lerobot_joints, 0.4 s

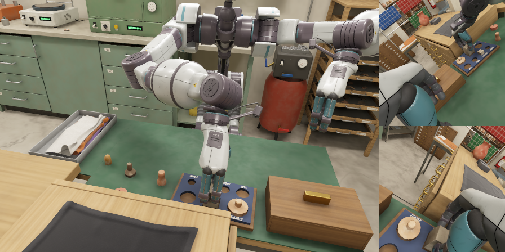R joints 117 14 -72 67 44 -80 56, 992 22 72, 0 -1 -100, 99 -11 0, 32, tips 21 32 153, 30 84 154, 6 85 155. L joints 149 65 -102 108 86 -61 26, 771 305 188, 0 1 -100, -94 33 0, 49, tips 21 -23 153, 30 -93 155, 6 -93 155. Torso joints 273. Camera 1501 22 576, -84 -11 -53, -15 99 3
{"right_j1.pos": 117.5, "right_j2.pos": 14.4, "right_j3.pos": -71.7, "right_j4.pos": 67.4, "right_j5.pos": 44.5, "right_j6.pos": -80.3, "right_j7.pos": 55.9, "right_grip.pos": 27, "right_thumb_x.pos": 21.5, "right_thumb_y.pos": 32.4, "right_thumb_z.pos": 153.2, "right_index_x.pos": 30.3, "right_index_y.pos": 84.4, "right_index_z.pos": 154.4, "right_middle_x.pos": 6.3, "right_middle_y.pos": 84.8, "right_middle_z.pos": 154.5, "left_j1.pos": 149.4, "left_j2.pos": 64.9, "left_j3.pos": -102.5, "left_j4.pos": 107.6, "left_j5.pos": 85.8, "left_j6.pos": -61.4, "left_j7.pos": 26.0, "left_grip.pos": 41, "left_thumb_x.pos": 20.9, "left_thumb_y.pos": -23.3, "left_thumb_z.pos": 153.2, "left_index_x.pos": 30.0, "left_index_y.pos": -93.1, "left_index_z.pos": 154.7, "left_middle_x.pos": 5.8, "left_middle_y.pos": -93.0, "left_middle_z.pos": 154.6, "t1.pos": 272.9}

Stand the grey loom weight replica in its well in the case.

{"right_j1.pos": 117.3, "right_j2.pos": 14.3, "right_j3.pos": -71.7, "right_j4.pos": 67.4, "right_j5.pos": 44.3, "right_j6.pos": -80.1, "right_j7.pos": 55.9, "right_grip.pos": 14, "right_thumb_x.pos": 22.3, "right_thumb_y.pos": 45.5, "right_thumb_z.pos": 150.3, "right_index_x.pos": 29.6, "right_index_y.pos": 76.4, "right_index_z.pos": 152.6, "right_middle_x.pos": 6.5, "right_middle_y.pos": 78.9, "right_middle_z.pos": 152.6, "left_j1.pos": 149.4, "left_j2.pos": 65.0, "left_j3.pos": -102.5, "left_j4.pos": 107.7, "left_j5.pos": 85.8, "left_j6.pos": -61.4, "left_j7.pos": 26.0, "left_grip.pos": 42, "left_thumb_x.pos": 21.1, "left_thumb_y.pos": -23.0, "left_thumb_z.pos": 153.3, "left_index_x.pos": 30.0, "left_index_y.pos": -93.1, "left_index_z.pos": 154.7, "left_middle_x.pos": 5.8, "left_middle_y.pos": -93.1, "left_middle_z.pos": 154.5, "t1.pos": 272.9}
